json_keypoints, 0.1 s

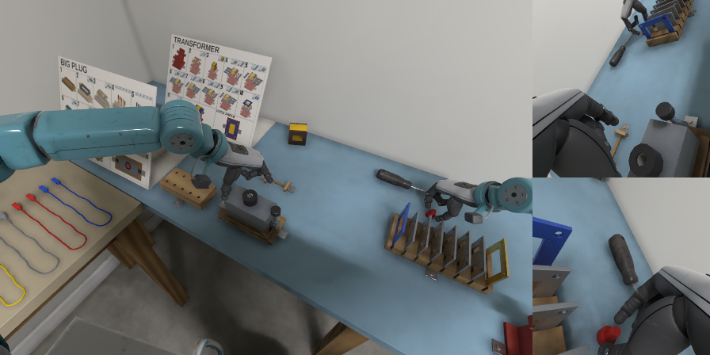R 600 -321 26, 0 0 -100, 91 42 0, 15, tips 15 26 124, 16 68 125, 6 43 74. L 463 156 137, 0 1 -100, -67 75 1, 72, tips 15 12 123, 15 -106 124, 6 -44 75. Base. Head 15 48. Camera 121 20 577, 65 17 -74, 26 -97 0
{"right": {"points": [600.6, -320.9, 145.8, 584.4, -328.8, 25.9, 616.0, -314.1, 25.7], "thumb": [14.9, 25.8, 123.9], "index": [15.5, 68.1, 124.9], "middle": [5.8, 43.2, 73.9]}, "left": {"points": [462.8, 155.4, 256.6, 432.2, 190.5, 136.8, 493.2, 122.1, 136.3], "thumb": [15.3, 12.1, 122.6], "index": [15.1, -105.6, 123.7], "middle": [5.9, -43.5, 75.0]}, "base": [0.0, 0.0, 0.000], "head": [0.263, 0.838]}

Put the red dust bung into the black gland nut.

{"right": {"points": [600.6, -320.9, 145.8, 585.0, -328.5, 25.9, 615.5, -314.3, 25.7], "thumb": [14.9, 27.8, 123.9], "index": [14.5, 67.1, 124.9], "middle": [5.6, 43.2, 74.0]}, "left": {"points": [462.7, 155.4, 256.3, 433.9, 188.4, 136.6, 491.2, 124.1, 136.1], "thumb": [15.3, 3.4, 124.8], "index": [15.1, -102.7, 124.7], "middle": [5.8, -43.5, 74.6]}, "base": [-0.1, 0.0, 0.000]}
